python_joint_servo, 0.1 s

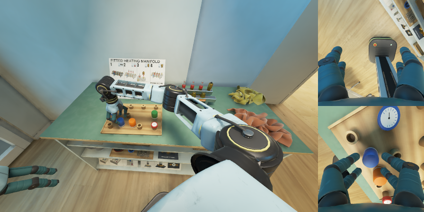R joints 74 24 -72 69 -108 95 -71, 570 -144 73, 0 0 -100, 39 -92 0, 42, tips 18 -30 131, 19 29 131, -19 29 131, -19 -29 131. L joints 80 54 -61 126 -82 110 -18, 368 184 208, 0 0 -100, 0 -100 0, 112, tips 19 66 131, 19 -66 131, -19 -66 131, -19 66 131. Torso joints 609. Base. Head -41 44. Camera 116 -54 553, 54 -48 -69, -66 -75 0
right.servo_j([1.294, 0.427, -1.250, 1.207, -1.882, 1.666, -1.243])
right.gripper.move(0.042)
right.move_thumb(0.018, -0.030, 0.131)
right.move_index(0.019, 0.029, 0.131)
right.move_middle(-0.019, 0.029, 0.131)
right.move_ring(-0.019, -0.029, 0.131)
left.servo_j([1.400, 0.950, -1.065, 2.201, -1.433, 1.924, -0.320])
left.gripper.move(0.112)
left.move_thumb(0.019, 0.066, 0.131)
left.move_index(0.019, -0.066, 0.131)
left.move_middle(-0.019, -0.066, 0.131)
left.move_ring(-0.019, 0.066, 0.131)
torso.move(0.609)
base.move(0.000, 0.000, 0.000)
head.move(-0.720, 0.762)

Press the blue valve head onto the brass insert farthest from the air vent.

right.servo_j([1.265, 0.424, -1.264, 1.196, -1.897, 1.627, -1.249])
right.gripper.move(0.026)
right.move_thumb(0.018, -0.018, 0.131)
right.move_index(0.019, 0.017, 0.131)
right.move_middle(-0.019, 0.018, 0.131)
right.move_ring(-0.019, -0.018, 0.131)
